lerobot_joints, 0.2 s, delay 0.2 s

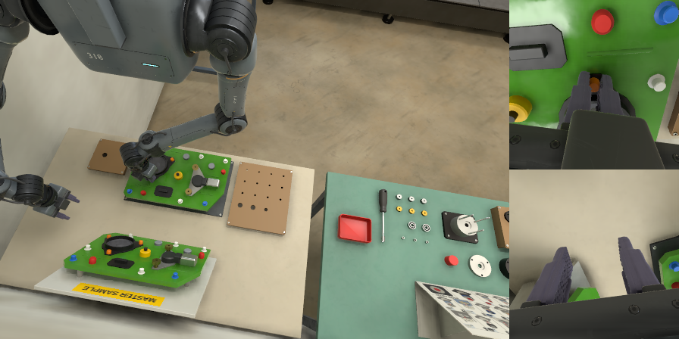R joints 17 42 -38 94 -82 -46 33, 370 -285 152, 0 0 -100, -99 15 0, 54. L joints -4 3 -67 84 13 -79 39, 180 -78 64, 1 0 -100, -27 -96 0, 12. Torso joints 729. Base. Camera 540 354 1135, -40 -1 -92, -15 99 5
{"right_j1.pos": 17.2, "right_j2.pos": 41.9, "right_j3.pos": -37.6, "right_j4.pos": 94.2, "right_j5.pos": -81.8, "right_j6.pos": -45.8, "right_j7.pos": 32.8, "right_grip.pos": 57, "left_j1.pos": -3.6, "left_j2.pos": 3.2, "left_j3.pos": -67.2, "left_j4.pos": 83.6, "left_j5.pos": 12.9, "left_j6.pos": -78.7, "left_j7.pos": 39.1, "left_grip.pos": 13, "t1.pos": 728.9, "forward.pos": 0.0, "left.pos": 0.0, "turn_left.pos": 0.0}

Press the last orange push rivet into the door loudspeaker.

{"right_j1.pos": 17.2, "right_j2.pos": 42.0, "right_j3.pos": -37.5, "right_j4.pos": 94.2, "right_j5.pos": -81.8, "right_j6.pos": -45.8, "right_j7.pos": 32.9, "right_grip.pos": 57, "left_j1.pos": -3.7, "left_j2.pos": 2.5, "left_j3.pos": -66.7, "left_j4.pos": 81.3, "left_j5.pos": 12.5, "left_j6.pos": -77.1, "left_j7.pos": 39.0, "left_grip.pos": 1, "t1.pos": 728.7, "forward.pos": 0.0, "left.pos": 0.0, "turn_left.pos": 0.0}
